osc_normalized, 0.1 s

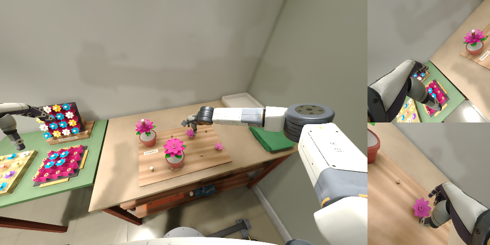R 630 -57 76, 0 0 -100, 93 38 0, 43, tips 15 7 124, 15 86 126, 6 43 75, -10 40 66, -22 39 60. L 403 477 334, 0 0 -100, -100 0 0, 96, tips 15 12 123, 21 -106 124, 4 -106 125, -13 -107 122, -28 -104 102. Base. Head -1 45. Camera 131 -1 640, 71 -1 -71, -2 -100 0

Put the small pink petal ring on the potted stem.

[0.000, 0.000, -0.013, 0.000, 0.000, 0.000, 0.11, 0.000, 0.000, 0.000, 0.000, 0.000, 0.000, 0.000, 0.000, 0.000, 0.000, 0.000, 0.000, 0.000, 0.000, 0.000, 0.000, 0.000, 0.000, 0.000, 0.000, 0.000, -1.00, 0.000, 0.000, 0.000, 0.000, 0.000, 0.000, 0.000, 0.000, 0.000, 0.000, 0.000, 0.000, 0.000, 0.000, 0.000, 0.000, 0.000, 0.000, 0.000, 0.000]
